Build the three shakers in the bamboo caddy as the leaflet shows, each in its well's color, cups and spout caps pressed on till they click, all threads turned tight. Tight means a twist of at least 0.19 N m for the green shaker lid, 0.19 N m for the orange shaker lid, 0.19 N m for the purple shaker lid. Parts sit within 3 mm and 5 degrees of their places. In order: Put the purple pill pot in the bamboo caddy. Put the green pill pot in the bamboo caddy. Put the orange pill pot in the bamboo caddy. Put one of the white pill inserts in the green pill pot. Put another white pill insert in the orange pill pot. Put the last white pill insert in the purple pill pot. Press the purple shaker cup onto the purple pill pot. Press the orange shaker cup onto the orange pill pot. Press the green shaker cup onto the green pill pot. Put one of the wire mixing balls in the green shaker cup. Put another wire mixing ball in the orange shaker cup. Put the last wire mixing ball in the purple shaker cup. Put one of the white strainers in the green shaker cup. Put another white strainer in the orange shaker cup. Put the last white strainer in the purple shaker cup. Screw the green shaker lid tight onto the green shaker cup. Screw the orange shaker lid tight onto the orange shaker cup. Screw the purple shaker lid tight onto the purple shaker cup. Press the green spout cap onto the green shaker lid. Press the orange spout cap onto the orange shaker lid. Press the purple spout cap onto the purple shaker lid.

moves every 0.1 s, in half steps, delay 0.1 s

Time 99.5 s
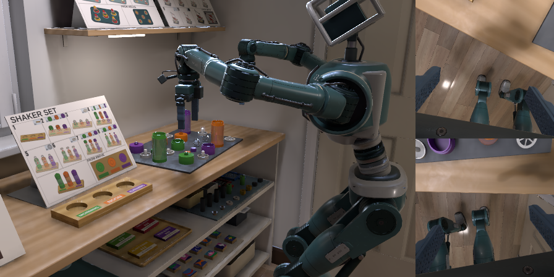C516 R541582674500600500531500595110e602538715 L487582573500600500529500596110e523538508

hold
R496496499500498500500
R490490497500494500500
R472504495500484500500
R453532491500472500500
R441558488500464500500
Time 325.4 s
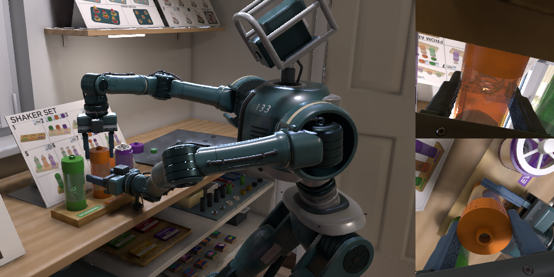C516 R422601545501600500597499524059e462557607 L416616546412500547453500412056e491577462

hold
hold
hold
hold
R500488500
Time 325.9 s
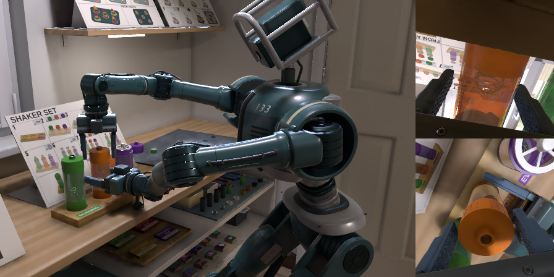C516 R422601545501600500598499521072e462557607 L416616546410500544456500410078e491577463

R500470500
R500448508500496500500 L507500496
R501428525500490500500 L522500487
R502432552500482500500 L544500477e502484469
R505454580500472500500e526484555 L570500465
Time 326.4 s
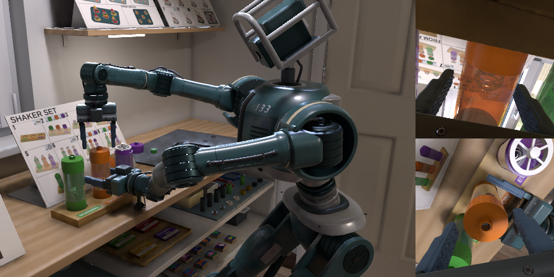C516 R422591547501600500597499524072e463554607 L418616545410500544456500410078e491577461

R505482601500466500500e536494574 L586500474500502500500
R506498607500464500500 L592498498500506500500
R506506607500462500500 L586500534500512500500
R505508609500462500500 L571500565500518500500
R506510607500462500503 L550500574500520500500
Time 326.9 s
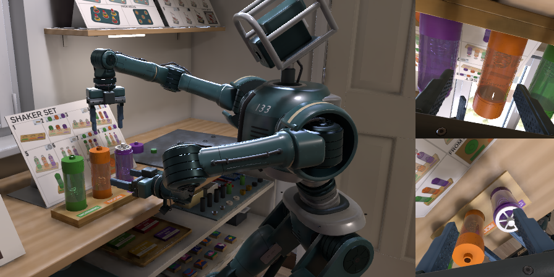C516 R424586575500600499583500555072e474554629 L441616545413500550450500413078e492575456

R506510607502462501500 L533500561500516500500
R506508607502462501500 L517500536
R506508607502464499500 L506500514500504500500
R506510607501464498500
R506508607500462500500
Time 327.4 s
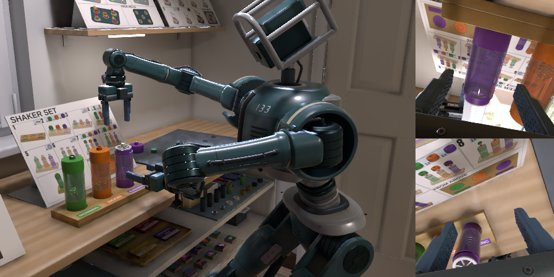C516 R425588604500600499560500580075e486559642 L447616556418500558442500418078e491577461

R506508607500462500500 L500500500
R506508607502462501500
R506512607502462501500
R506516607502462501500
R504528605502464501500
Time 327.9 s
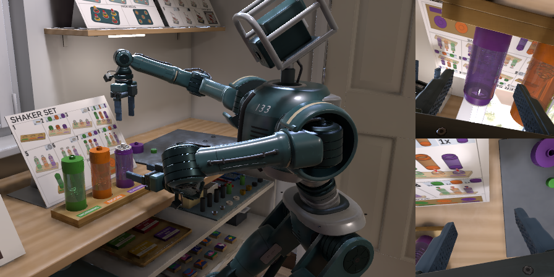C516 R426591633500600499529501596075e495562649 L447616556418500558442500418078e491577461

R504544599500466500500
R506560591500468500500
R507574581502470501500
R505584572502474501500
R502588567502476501500
